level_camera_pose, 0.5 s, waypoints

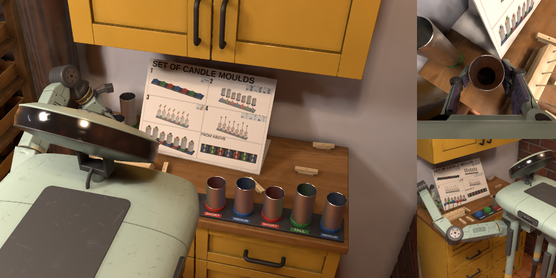R -273 941 1317, 55 82 17, 30 0 -95, 58. Camera 1017, 2 60 80, 100 -3 0
R432735579555582517530500405058

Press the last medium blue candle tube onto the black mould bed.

R432735579555582517530500404040
